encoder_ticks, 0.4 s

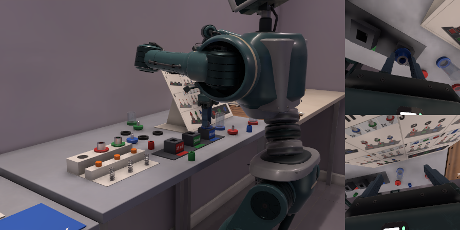R joints 97 65 -79 108 -82 105 -136, 419 -317 217, 0 0 -100, -1 -100 0, 110. L joints 93 -7 -100 98 -88 79 -61, 298 -118 69, 0 0 -100, 25 -97 0, 39. Torso joints 405. Base. Camera -394 1053 406, 58 -78 -22, -80 -59 0
3153,2790,1147,3271,1116,3247,503,110,3109,1967,906,3168,1042,2946,1357,39,405,0,0,2048

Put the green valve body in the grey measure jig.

3153,2788,1147,3271,1116,3248,504,110,3141,2012,941,3205,1074,2973,1346,43,405,0,0,2048
